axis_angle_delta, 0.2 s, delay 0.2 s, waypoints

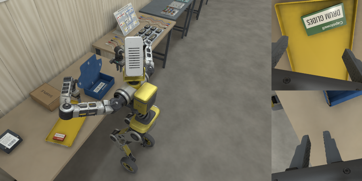R 331 -200 166, 1 0 -100, 100 0 1, 24. L 421 266 127, 0 -1 -100, -100 -5 0, 98. Base. Camera -464 780 1199, 37 -59 -72, -83 -55 3

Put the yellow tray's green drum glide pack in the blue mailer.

right position: 0.0 0.0 0.0
left position: -1.6 -1.8 -0.6; rotation: 0.01 0.01 -1.00 27.4; gripper: 9.5
base: 0.0 0.0 0.0
